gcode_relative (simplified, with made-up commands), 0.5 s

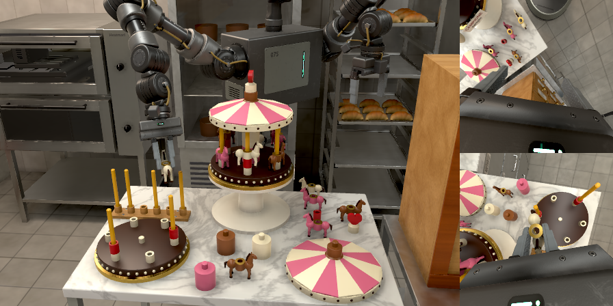R 372 -627 245, 45 -13 -88, -28 -96 -1, 25. L 527 -26 362, 0 0 -100, 0 100 0, 110. Base. Camera 1377 -1088 755, -76 51 -40, 56 83 -2

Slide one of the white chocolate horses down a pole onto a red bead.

T1 G91 G1 X45.6 Y-15.6 Z-9.6 A-0.1 B0.0 C-19.0 S22.0
